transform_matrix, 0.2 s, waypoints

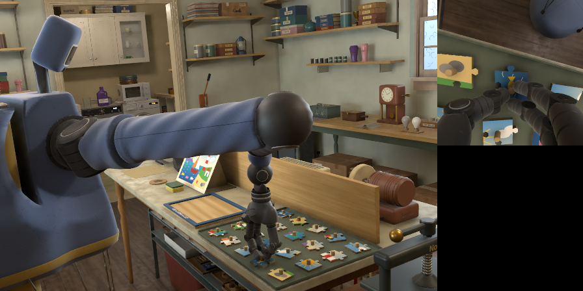R 524 -419 36, 0 1 -100, -3 100 1, 0, tips 0 -12 176, 15 14 179, -15 7 177. Base. Camera -372 -1386 656, 60 78 -20, 78 -62 -8
matrix: -1.000 -0.025 0.002 0.524 -0.025 1.000 0.012 -0.419 -0.003 0.012 -1.000 0.036; gripper: 0.000; thumb: 0.000 -0.012 0.176; index: 0.015 0.014 0.179; middle: -0.015 0.007 0.177
base: 0.000 0.000 0.000

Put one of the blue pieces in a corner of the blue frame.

matrix: -1.000 -0.026 0.002 0.523 -0.025 1.000 0.012 -0.419 -0.003 0.012 -1.000 0.048; thumb: 0.000 -0.008 0.174; index: 0.015 0.009 0.176; middle: -0.015 0.006 0.176
